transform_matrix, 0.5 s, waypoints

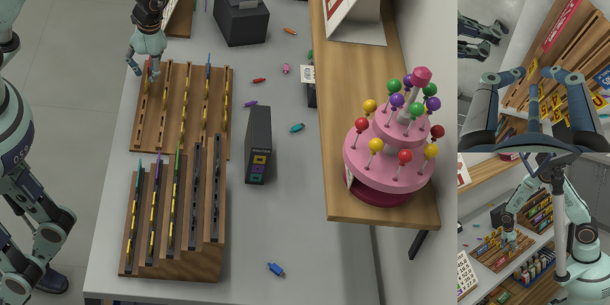R 271 313 909, 0 1 -100, 96 29 0, 30, tips 0 -23 147, 20 11 147, -20 12 147. Base. Camera 804 -989 2132, -14 67 -73, 94 32 11
matrix: -0.294 0.956 0.001 0.271 0.956 0.294 0.009 0.313 0.008 0.004 -1.000 0.909; gripper: 0.030; thumb: 0.000 -0.023 0.147; index: 0.020 0.011 0.147; middle: -0.020 0.012 0.147
base: 0.000 0.000 0.000

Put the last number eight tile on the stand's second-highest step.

matrix: -0.294 0.956 0.002 0.272 0.956 0.294 0.002 0.312 0.001 0.002 -1.000 0.896; gripper: 0.019; thumb: 0.000 -0.017 0.147; index: 0.016 0.009 0.147; middle: -0.015 0.009 0.147
